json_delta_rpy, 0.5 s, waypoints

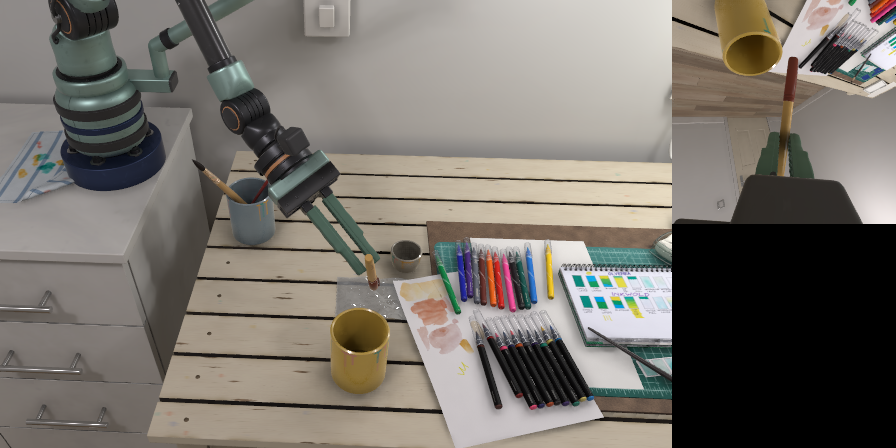R 366 458 969, 52 65 -56, -56 75 35, 10. Camera 868 447 1462, -75 -3 -66, -5 100 0

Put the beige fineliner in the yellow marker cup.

{"arm": {"position": {"x": 9.6, "y": -9.9, "z": -1.2}, "rotation": {"roll": -5.6, "pitch": -10.6, "yaw": 6.7}, "grip": 0.00}}
